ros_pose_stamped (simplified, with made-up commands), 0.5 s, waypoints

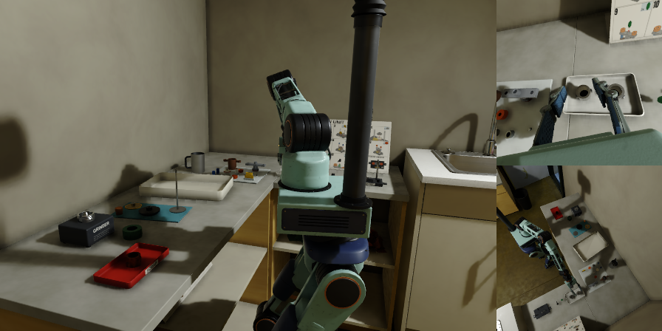R 77 -818 76, 2 -71 -70, -100 -3 0, 62. Camera 81 944 494, 11 -96 -24, -99 -12 1
pose: {position: {x: 0.0767, y: -0.8177, z: 0.0757}, orientation: {x: 0.662, y: -0.643, z: 0.276, w: 0.270}}
gripper: {position: 0.0624}

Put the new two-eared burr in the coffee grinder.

pose: {position: {x: 0.0725, y: -0.8240, z: 0.0447}, orientation: {x: 0.665, y: -0.638, z: 0.281, w: 0.266}}
